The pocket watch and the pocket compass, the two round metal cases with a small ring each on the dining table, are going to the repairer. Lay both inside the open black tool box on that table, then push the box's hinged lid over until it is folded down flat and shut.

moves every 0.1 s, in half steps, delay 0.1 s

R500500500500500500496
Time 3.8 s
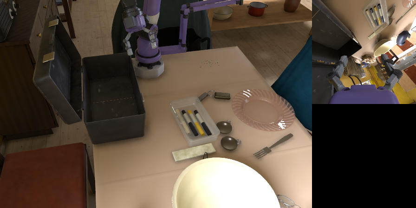C543 R489623448526582449590460481082

R511504492504508495500
R526512479512520488500
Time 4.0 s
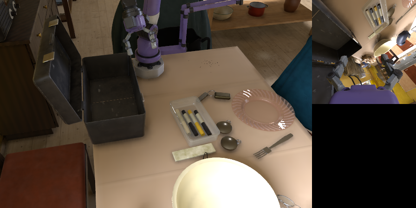C543 R489623447526582449589460480082

R535518472514526485500
R539520470514528485500
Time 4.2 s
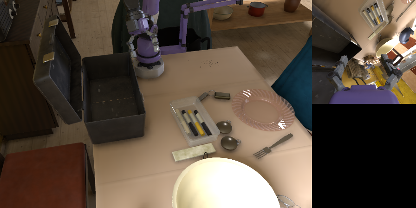C543 R493625444526584452585456470079

R541520471514530485500
R541520471514530485500
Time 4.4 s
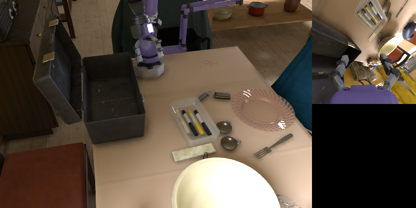C543 R497627441525585454578454458078

R541520471516530485500
R543520470516532485500
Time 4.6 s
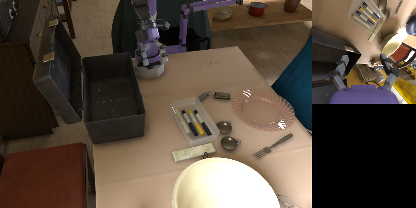C543 R502629438525586456570452447078

R543522470514532485500
R543522470514530485500
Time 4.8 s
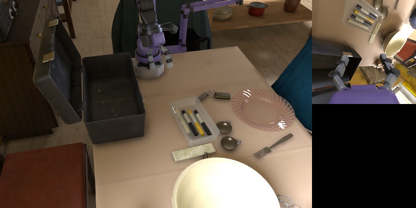C543 R507632434524588458560453435078

R545524471514530485500
R547524471513532486500
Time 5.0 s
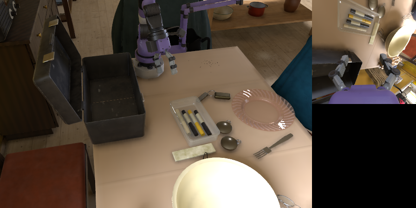C543 R511634431525589461549454426078

R547524471513532486500
R545524471513532486500
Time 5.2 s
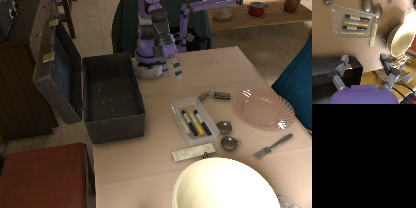C543 R517637428524589462538456419078

R547526471513532486500
R549526472513532486500
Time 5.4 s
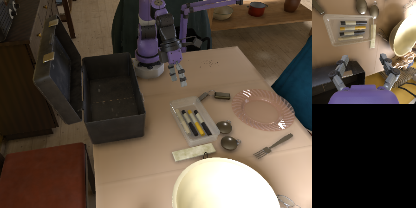C543 R522640424524590465525459412078

R547526471513532486500
R547526471513532486500
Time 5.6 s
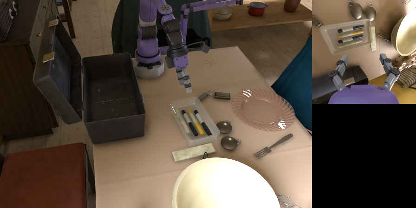C543 R527643421524591467512463408078

R549528472513532486500
R549528472513532486500
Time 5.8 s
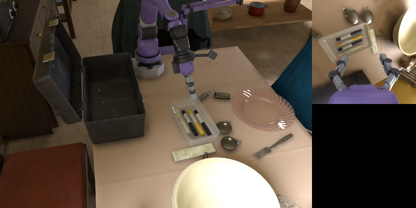C543 R532646418525592468499468405078

R549528472512532488500
R548528474512532488500
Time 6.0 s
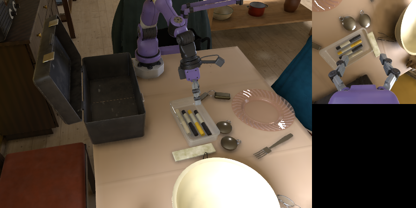C543 R538649415525592470485473405078

R548528474511532485500
R549530472511532485500
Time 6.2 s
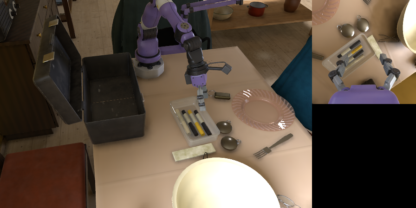C543 R543652412526592472473479406078

R550532473513532486500
R550534475512534488500
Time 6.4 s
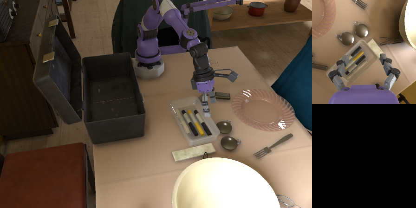C543 R549656409527592473460485409078

R550538475510534487500
R548544474510532487500
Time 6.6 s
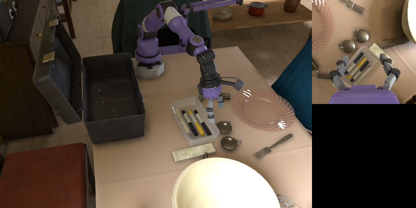C543 R555661406528593474445493417078

R542550478508524488500
R531552482503516493500
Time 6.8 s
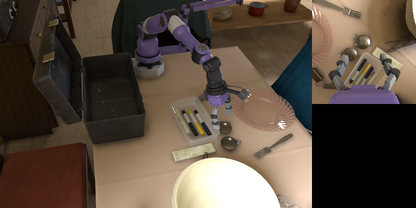C543 R559665404528593475439497421078

R519538487502508496500
R507516494
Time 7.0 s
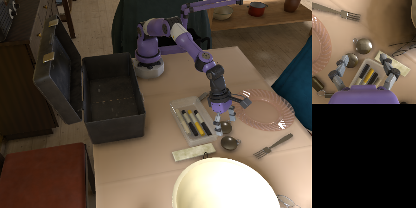C543 R563671402529592475435500424078

hold
hold
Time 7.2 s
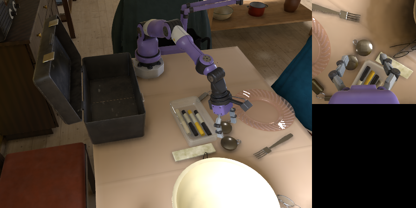C543 R563671402529592475435500424078

R501504498
R508526493500496500500
R515546487500492500500
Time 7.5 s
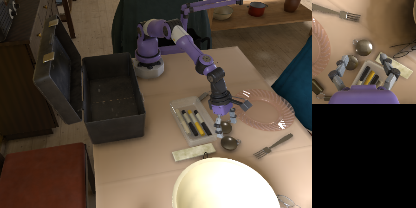C543 R563672402529592475435500424078

R515550487
R511544490498496499500
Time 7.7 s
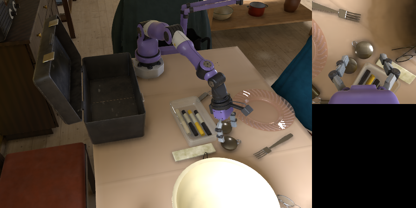C543 R564677400530592476437500422078

R511536492
R508528493
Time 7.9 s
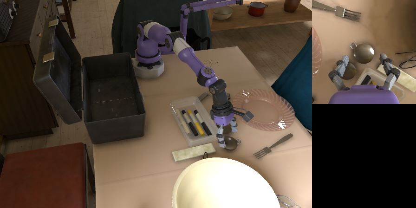C543 R566682399530592476438500422078

R504516495
hold
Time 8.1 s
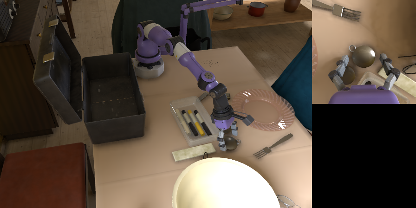C543 R566685398530592476438500421078

hold
hold
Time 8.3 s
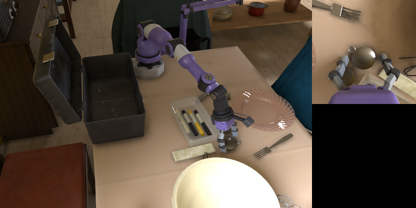C543 R567686398531592476438500421078

R500500500500500500470
hold
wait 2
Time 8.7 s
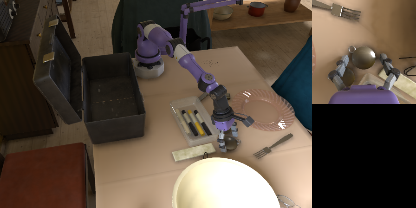C543 R567686398531592476438500421078

hold
hold
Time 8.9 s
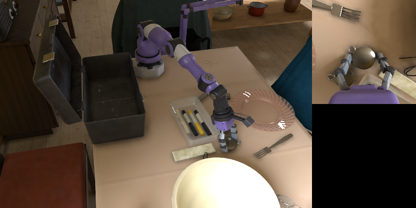C543 R567686398531592476438500421060

hold
hold
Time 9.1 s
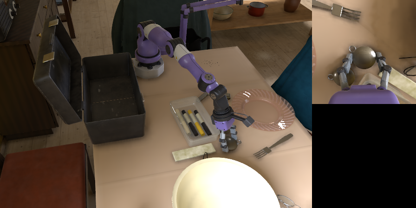C543 R567686398531592476438500421058

R499486502
R496458503
R483430503501502498500
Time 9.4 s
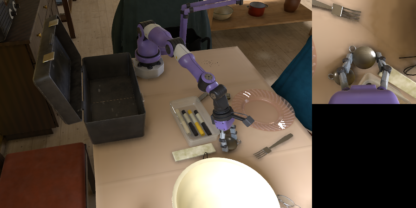C543 R567685398531592476438500421058

R464416505501504498500
R444420506500506500500
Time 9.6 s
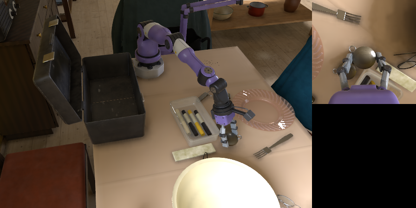C543 R565677399531592475438500422058

R423434508502508501500
R409446510503510499500
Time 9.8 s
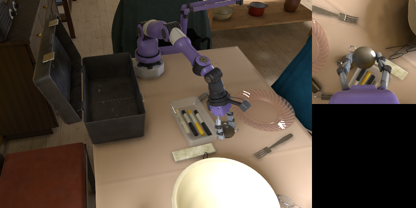C543 R559668399531592474436500423058

R401456513503510499500
R398464514504510502500
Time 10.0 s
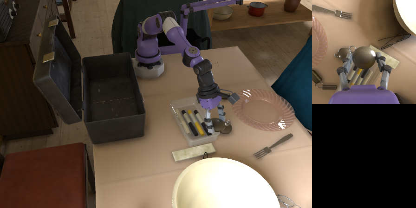C543 R549662400531591474433501426058

R397468515504510502500
R397472517502510501500
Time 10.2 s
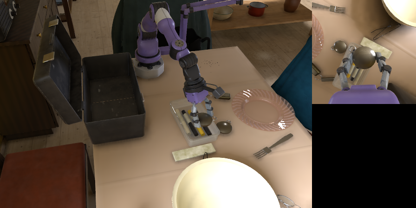C543 R538657402530592473430502428058

R396474519499510502500
R395476521501510503500
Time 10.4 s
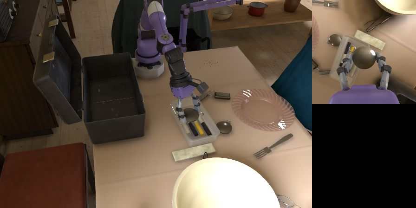C543 R527654404529592472428502431058

R397480522502510501500
R397482522500510500500
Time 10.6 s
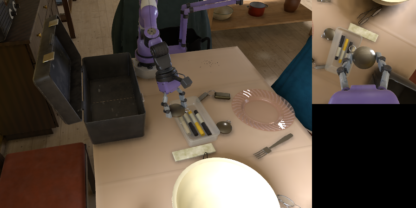C543 R515651406527592471425502434058

R394486523499512502500
R395494525499512502500
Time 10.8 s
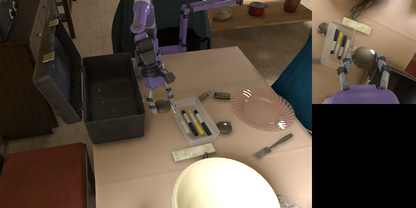C543 R504649409527591470423502437058

R394502527499512502500
R399520525499512502500
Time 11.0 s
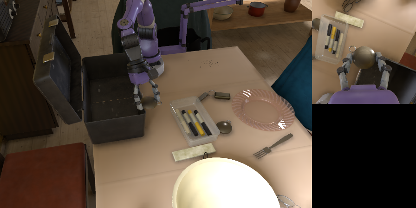C543 R492648412525591468420501440058

R410544521501512503500
R429566515501512503500
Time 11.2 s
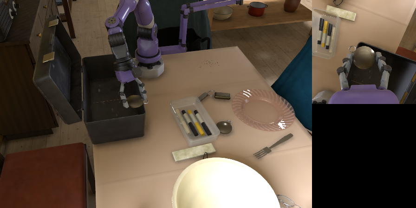C543 R481650415524591466417501444058

R450584507499510502500
R471590501499508502500
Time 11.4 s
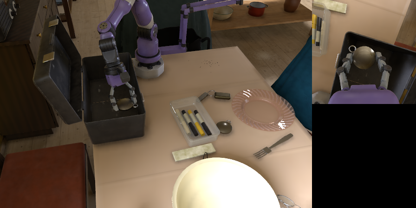C543 R473657416522591465415501448058

R483584499501506503500
R490572498502504501500
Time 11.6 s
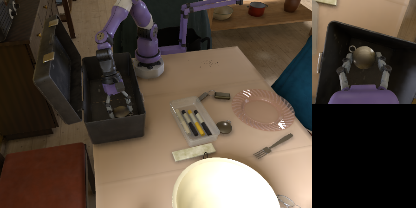C543 R469667417521591465413500450058

R497562496500502500500
R499550497
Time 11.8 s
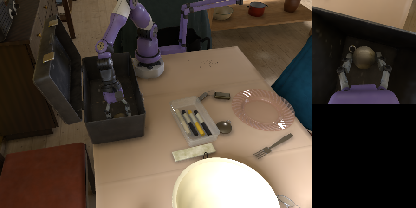C543 R468676416520591465413501451058

R501538498
R501522498
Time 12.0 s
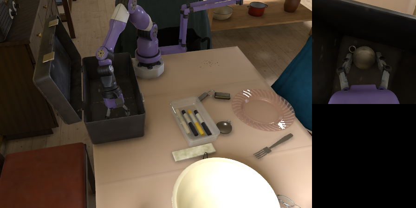C543 R468681416520591465412500452058

R500508500
R500502500
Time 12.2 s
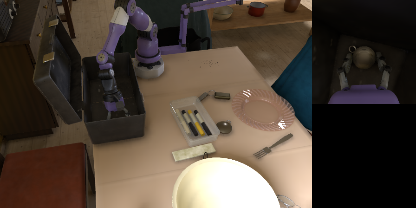C543 R468684416520591465412500452058

hold
hold
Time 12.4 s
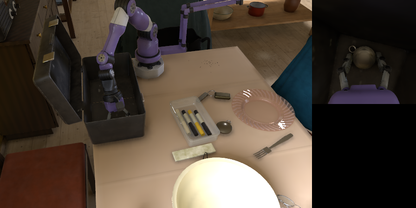C543 R468685416520591465412500452058

R500500500500500500520
hold
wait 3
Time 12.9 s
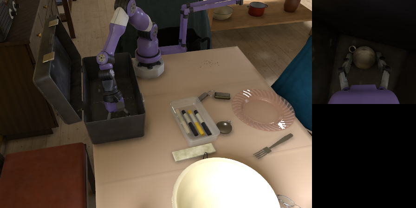C543 R468685416520591465412500452058

hold
hold
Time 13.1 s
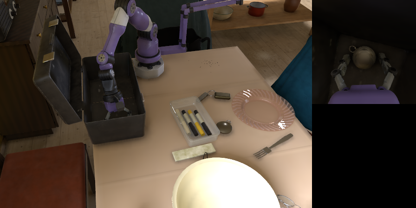C543 R468685416520591465412500452078

hold
R500484500
